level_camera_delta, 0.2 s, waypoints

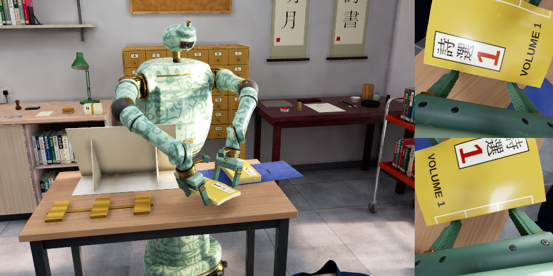R -48 609 1186, 25 94 25, 70 0 -72, 91. L 58 609 1288, -24 94 -23, -70 -1 71, 91. Base. Camera 672, 0 30 95, 100 1 0

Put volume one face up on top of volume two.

R502499502501500499500 L498499498499500501500 B501513521
